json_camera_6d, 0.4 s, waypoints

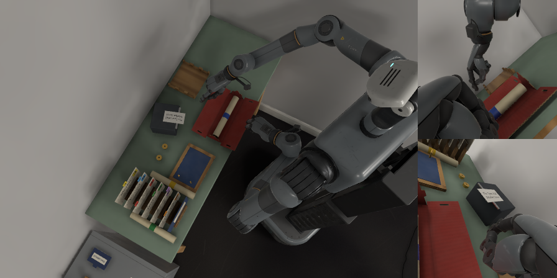R 24 -198 1529, -10 32 94, -94 27 -19, 0, tips 35 77 95, 30 110 121, 6 40 65, -13 38 59. L 187 -58 1477, -33 2 94, 70 67 24, 0, tips 27 -41 82, 23 -46 123, 6 -44 75, -13 -40 67. Base. Camera 2267, -1 -30 -95
{"right": {"position": [0.024, -0.198, 1.529], "rotation": [0.314, 0.910, -0.272, -0.945, 0.270, -0.187], "gripper": 0.000, "thumb": [0.035, 0.077, 0.095], "index": [0.030, 0.110, 0.121], "middle": [0.006, 0.040, 0.065], "ring": [-0.013, 0.038, 0.059]}, "left": {"position": [0.187, -0.058, 1.477], "rotation": [0.626, -0.743, 0.237, 0.704, 0.669, 0.236], "gripper": 0.000, "thumb": [0.027, -0.041, 0.082], "index": [0.023, -0.046, 0.123], "middle": [0.006, -0.044, 0.075], "ring": [-0.013, -0.040, 0.067]}, "base": [0.000, 0.000, 0.000]}

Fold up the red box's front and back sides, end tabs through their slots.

{"right": {"position": [0.024, -0.196, 1.534], "rotation": [0.314, 0.910, -0.272, -0.945, 0.270, -0.187], "gripper": 0.000, "thumb": [0.035, 0.077, 0.095], "index": [0.029, 0.110, 0.121], "middle": [0.006, 0.040, 0.064], "ring": [-0.013, 0.038, 0.059]}, "left": {"position": [0.187, -0.057, 1.481], "rotation": [0.626, -0.743, 0.237, 0.704, 0.669, 0.237], "gripper": 0.000, "thumb": [0.027, -0.042, 0.080], "index": [0.023, -0.049, 0.124], "middle": [0.006, -0.043, 0.075], "ring": [-0.013, -0.040, 0.067]}, "base": [0.000, 0.000, 0.000]}
